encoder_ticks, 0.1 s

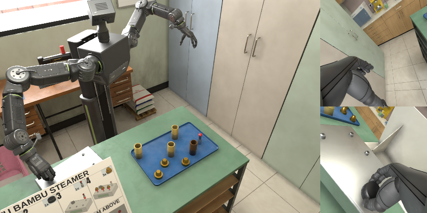R joints 65 124 -98 86 142 -38 -60, 204 -678 91, -2 0 -100, 99 -10 -2, 32, tips 12 16 104, 21 59 105, 6 61 105, -8 34 54, -18 33 49. L joints 26 118 -15 122 102 -54 27, 412 390 296, 0 0 -100, -100 0 0, 81, tips 13 10 103, 18 -89 104, 3 -90 105, -11 -90 102, -24 -88 86. Torso joints 734. Base. Camera 915 -991 929, -36 70 -62, 89 45 -2
2792,3459,937,3030,3660,1610,1369,32,12,16,104,21,59,105,6,61,105,-8,34,54,-18,33,49,2348,3387,1875,3436,3212,1431,2354,81,13,10,103,18,-89,104,3,-90,105,-11,-90,102,-24,-88,86,734,0,0,2048

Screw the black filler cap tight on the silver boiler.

2496,3502,1012,3184,3655,1937,1751,16,16,48,93,18,41,99,4,40,97,-8,34,53,-17,33,48,2350,3387,1874,3437,3213,1432,2353,81,13,10,103,18,-89,104,3,-90,105,-11,-90,102,-24,-88,86,734,0,0,2048
